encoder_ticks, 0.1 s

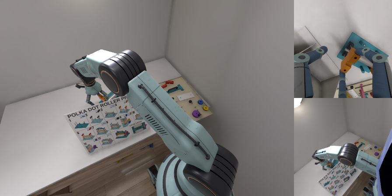R joints -25 50 64 -2 60 87, 564 273 118, -2 1 -100, 48 -88 -2, 80, tips 0 -53 146, 38 23 147, -42 22 147. Torso joints 290. Base. Head -26 54. Camera 37 178 732, 52 -25 -81, -44 -90 0
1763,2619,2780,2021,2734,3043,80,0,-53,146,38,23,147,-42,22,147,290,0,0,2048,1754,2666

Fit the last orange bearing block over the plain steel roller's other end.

1765,2645,2785,2020,2701,3043,65,0,-52,146,30,22,146,-35,21,146,290,0,0,2048,1753,2666
